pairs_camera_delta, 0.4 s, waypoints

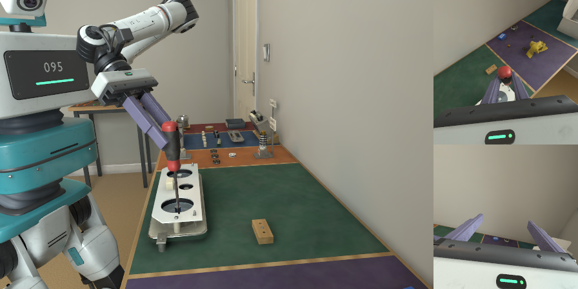R -208 -187 285, 100 2 7, 6 18 -98, 128. L -96 -12 593, 63 77 -11, -48 28 -83, 32. Base. Camera 395, -3 -96 -29

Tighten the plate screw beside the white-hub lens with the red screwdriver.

R: position x=+0 y=+0 z=+0 | L: position x=-2 y=+3 z=+2 rotation rx=-0.9 ry=-17.2 rz=-4.2 grip=-32 | base forward=+0 left=+0 turn_left=+0.0
